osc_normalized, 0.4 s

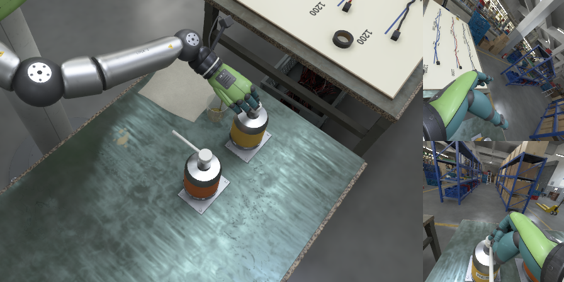R 710 163 184, 48 33 -81, 85 -42 33, 0, tips 21 44 80, 17 48 124, 6 44 75, -10 40 66, -22 39 60. L 520 377 494, 91 -36 -22, -33 -93 14, 96, tips 15 12 123, 21 -106 124, 4 -106 125, -13 -107 122, -28 -104 102. Camera 848 -418 985, -19 46 -87, 86 51 8

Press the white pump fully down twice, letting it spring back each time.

[0.000, 0.000, -0.043, 0.000, 0.000, 0.000, 1.00, 0.000, 0.000, 0.000, 0.000, 0.000, 0.000, 0.000, 0.000, 0.000, 0.000, 0.000, 0.000, 0.000, 0.000, 0.000, 0.000, 0.001, 0.000, 0.000, 0.000, 0.000, -1.00, 0.000, 0.000, 0.000, 0.000, 0.000, 0.000, 0.000, 0.000, 0.000, 0.000, 0.000, 0.000, 0.000, 0.000, 0.000]
